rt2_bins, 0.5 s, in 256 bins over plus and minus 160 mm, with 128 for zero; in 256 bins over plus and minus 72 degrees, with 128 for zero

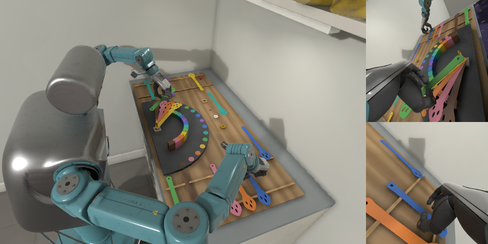R 700 -252 37, 0 0 -100, 100 -1 0, 13, tips 18 27 107, 17 67 108, 6 43 74. L 482 244 110, -1 0 -100, -70 71 1, 7, tips 18 -30 106, 18 -61 108, 7 -43 71. Base. Camera 301 -587 719, 24 70 -67, 95 -32 1

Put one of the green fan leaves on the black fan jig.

0 128 128 128 128 128 128 222 128 128 128 128 128 128 128 128 128 143 81 128 128 128 109 241 128 128 128 128 128 128 128 128 128 128 128 128
